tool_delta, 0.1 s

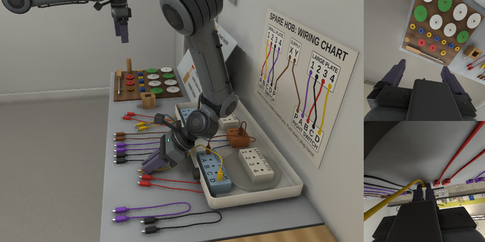R -93 569 645, -73 68 -4, 6 0 -100, 11. L -253 374 1256, 0 100 0, 40 0 -91, 94. Base. Camera 589, 1 54 84, 100 -1 0

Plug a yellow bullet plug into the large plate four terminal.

R491501492499500499489 B500500500
